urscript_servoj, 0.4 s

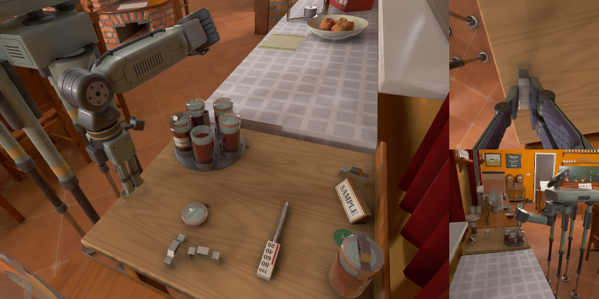R joints -37 107 73 136 -113 -89 1, 482 -181 56, 0 0 -100, 98 -21 1, 13. Torso joints 542. Base. Camera 888 -457 504, -34 67 -66, 91 40 -7
servoj([-0.6492, 1.8710, 1.2811, 2.3734, -1.9791, -1.5457, 0.0224])
rq_move(228)
set_torso([0.542])
set_base([0.000, 0.000, 0.0000])

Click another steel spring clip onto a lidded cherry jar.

servoj([-0.8313, 1.8745, 1.0483, 2.3254, -2.1525, -1.7081, 0.1983])
rq_move(255)
set_torso([0.541])
set_base([0.000, 0.000, 0.0001])
